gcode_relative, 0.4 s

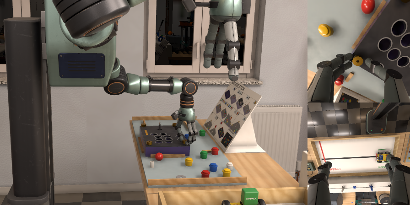R 330 -399 534, 0 0 -100, 0 100 0, 126, tips 0 -75 146, 12 74 147, -12 74 147. L 450 497 81, 0 0 -100, -53 85 0, 30, tips 0 24 145, 12 -23 147, -12 -23 146. Base. Camera 101 -1175 649, 12 97 -23, 99 -12 2

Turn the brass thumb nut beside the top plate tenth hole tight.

T2 G91 G1 X-0.9 Y-1.5 Z0.2 A0.1 B0.0 C49.0 S30.1
